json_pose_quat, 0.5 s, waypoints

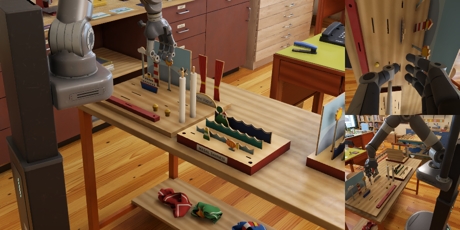R 551 321 213, 16 4 -99, 95 27 17, 14, tips 0 -20 175, 30 17 178, 0 18 178, -30 18 178. Base. Camera -412 -1423 917, 45 77 -44, 86 -50 0
{"arm": {"position": [0.551, 0.321, 0.213], "rotation": [0.053, 0.599, 0.796, 0.066], "gripper": 0.014, "thumb": [0.000, -0.020, 0.175], "index": [0.030, 0.017, 0.178], "middle": [0.000, 0.018, 0.178], "ring": [-0.030, 0.018, 0.178]}, "base": [0.000, 0.000, 0.000]}

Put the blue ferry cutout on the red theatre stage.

{"arm": {"position": [0.543, 0.422, 0.133], "rotation": [0.052, 0.599, 0.797, 0.068], "thumb": [0.000, -0.019, 0.176], "index": [0.030, 0.016, 0.178], "middle": [0.000, 0.017, 0.178], "ring": [-0.030, 0.017, 0.178]}}
